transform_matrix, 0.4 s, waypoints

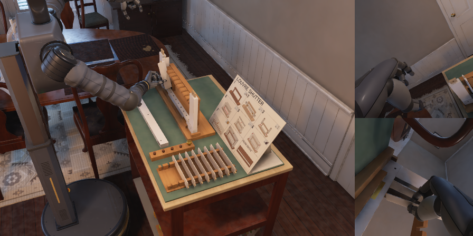R 610 122 145, 99 -1 -14, 2 100 7, 0, tips 15 38 124, 16 54 125, 6 45 62, -10 42 56, -22 42 51. L 518 285 493, 35 2 -94, -94 -5 -35, 43, tips 15 -7 124, 15 -86 125, 6 -43 74, -10 -40 66, -22 -39 59. Base. Camera 47 -1435 1191, 30 72 -63, 92 -39 -1
right matrix: -0.136 0.022 0.991 0.610 0.069 0.998 -0.013 0.122 -0.988 0.067 -0.137 0.145; gripper: 0.000; thumb: 0.015 0.038 0.124; index: 0.016 0.054 0.125; middle: 0.006 0.045 0.062; ring: -0.010 0.042 0.056; little: -0.022 0.042 0.051
left matrix: 0.055 -0.936 0.347 0.518 -0.998 -0.052 0.018 0.285 0.002 -0.347 -0.938 0.493; gripper: 0.043; thumb: 0.015 -0.007 0.124; index: 0.015 -0.086 0.125; middle: 0.006 -0.043 0.074; ring: -0.010 -0.040 0.066; little: -0.022 -0.039 0.059
base: 0.000 0.000 0.000

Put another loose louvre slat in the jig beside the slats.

right matrix: -0.244 0.030 0.969 0.617 0.067 0.998 -0.014 0.122 -0.967 0.062 -0.246 0.146; thumb: 0.017 0.051 0.120; index: 0.019 0.041 0.120; ring: -0.011 0.042 0.056; little: -0.021 0.041 0.051
left matrix: 0.055 -0.936 0.347 0.518 -0.998 -0.052 0.018 0.285 0.001 -0.347 -0.938 0.493
